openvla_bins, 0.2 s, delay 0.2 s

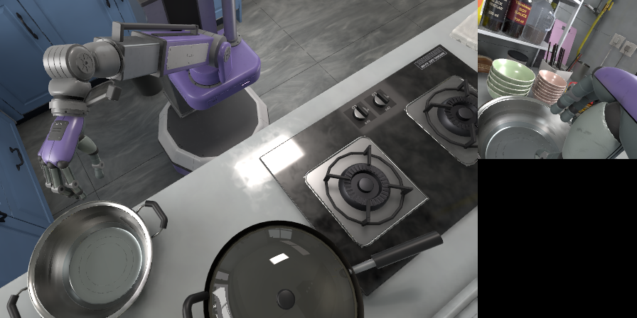R -299 48 599, 17 77 61, -30 64 -71, 43, tips 15 18 122, 21 77 123, 4 77 123, -12 78 120, -28 79 107. Camera 1574, -3 -42 -91

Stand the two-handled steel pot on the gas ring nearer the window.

119 131 137 115 103 119 120 128 128 128 128 128 128 128 128 128 128 128 128 128 128 128
